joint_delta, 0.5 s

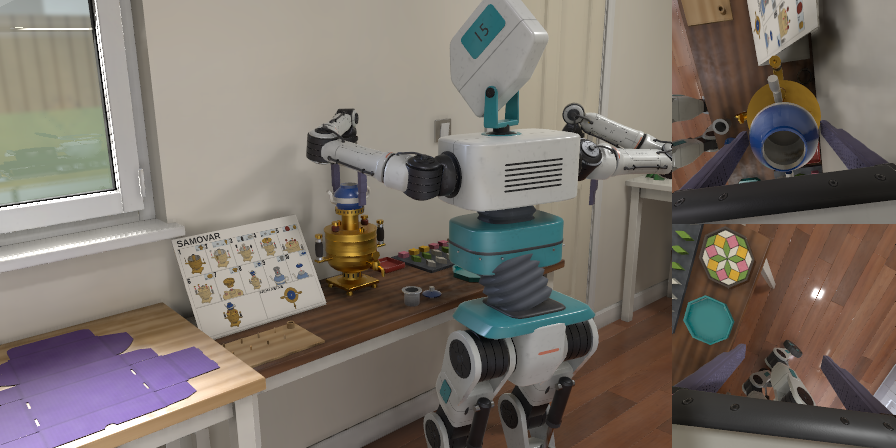R joints 137 100 -104 143 -67 115 -73, 220 -360 299, 0 0 -100, -85 -53 0, 128. L joints 104 36 -93 74 100 -98 -35, 551 236 303, 0 0 -100, 96 28 0, 121. Torso joints 357. Base. Camera -1276 957 730, 91 -33 -25, -35 -93 -4

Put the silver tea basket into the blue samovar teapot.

L551493533504527431524500 B500500500
